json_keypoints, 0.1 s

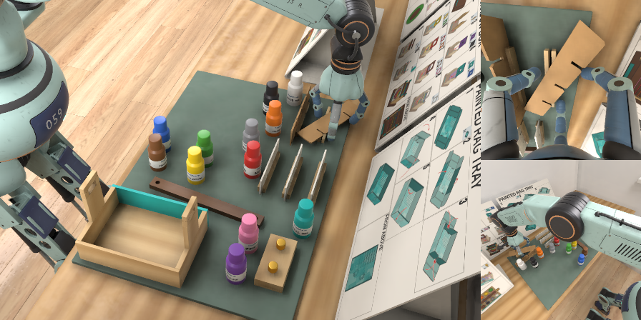R 660 151 29, 0 0 -100, 86 -50 0, 72, tips 0 -44 147, 38 22 146, -38 22 147. Base. Camera 676 -772 821, -17 68 -72, 97 26 2
{"arm": {"points": [659.7, 151.0, 148.5, 620.4, 174.2, 28.3, 700.0, 127.9, 28.7], "thumb": [0.0, -44.1, 146.9], "index": [37.7, 22.1, 146.4], "middle": [-38.4, 22.2, 146.7]}, "base": [0.0, 0.0, 0.000]}

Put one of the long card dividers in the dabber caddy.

{"arm": {"points": [659.6, 151.0, 148.6, 625.4, 171.3, 28.4, 695.1, 130.8, 28.7], "thumb": [0.0, -33.1, 146.9], "index": [28.7, 17.1, 146.4], "middle": [-29.4, 17.2, 146.7]}, "base": [0.1, 0.1, 0.000]}
